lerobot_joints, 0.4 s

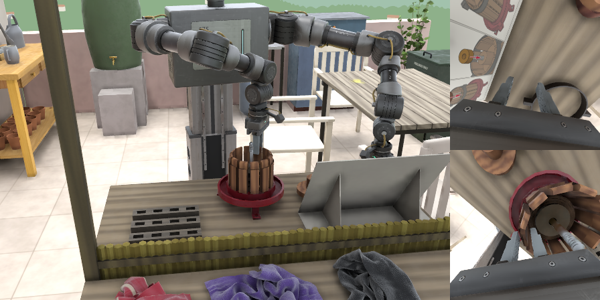R joints 92 -20 -113 105 -67 -4 -19, 309 85 175, -1 0 -100, 81 -59 -1, 24. L joints 80 57 -122 88 -49 -4 -142, 453 484 57, 0 0 -100, -99 -12 0, 48. Torso joints 868. Base. Camera 1662 -349 802, -89 21 -41, 23 97 -2
{"right_j1.pos": 92.2, "right_j2.pos": -20.4, "right_j3.pos": -112.8, "right_j4.pos": 105.3, "right_j5.pos": -66.5, "right_j6.pos": -3.6, "right_j7.pos": -19.1, "right_grip.pos": 22, "left_j1.pos": 79.9, "left_j2.pos": 56.6, "left_j3.pos": -122.3, "left_j4.pos": 87.6, "left_j5.pos": -48.8, "left_j6.pos": -4.1, "left_j7.pos": -142.2, "left_grip.pos": 44, "t1.pos": 868.2, "forward.pos": 0.0, "left.pos": 0.0, "turn_left.pos": 0.0}

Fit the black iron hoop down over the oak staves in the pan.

{"right_j1.pos": 92.2, "right_j2.pos": -20.3, "right_j3.pos": -112.8, "right_j4.pos": 105.3, "right_j5.pos": -66.5, "right_j6.pos": -3.6, "right_j7.pos": -19.3, "right_grip.pos": 22, "left_j1.pos": 81.5, "left_j2.pos": 63.7, "left_j3.pos": -123.4, "left_j4.pos": 86.4, "left_j5.pos": -49.3, "left_j6.pos": -1.2, "left_j7.pos": -150.0, "left_grip.pos": 44, "t1.pos": 868.1, "forward.pos": 0.0, "left.pos": 0.0, "turn_left.pos": 0.0}
